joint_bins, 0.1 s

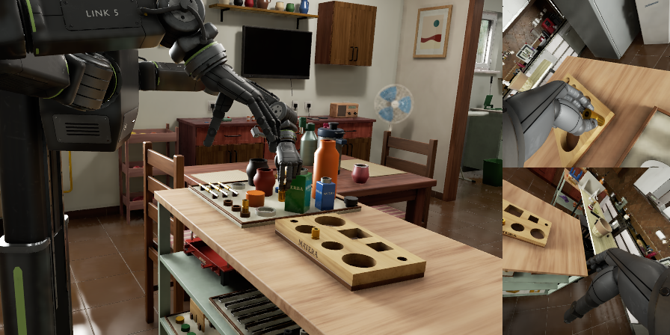R joints 69 113 -52 132 87 -67 37, 361 -421 318, 0 0 -100, 98 -18 0, 81, tips 13 -10 103, 18 89 104, 3 90 105, -11 90 102, -24 88 86. L joints 92 34 -110 90 119 -42 -46, 516 50 126, -1 1 -100, -8 100 1, 12, tips 13 -26 104, 19 -51 106, 4 -49 105, -9 -35 47, -18 -35 43. Torso joints 797. Base. Camera 307 -1086 426, 11 97 -21, 99 -10 4

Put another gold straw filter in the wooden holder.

128 128 128 128 128 128 128 255 128 128 128 128 128 128 128 128 128 128 128 128 128 128 128 125 124 126 122 130 130 124 0 128 128 128 128 128 128 128 128 128 128 128 128 128 128 128 128 128 128 128
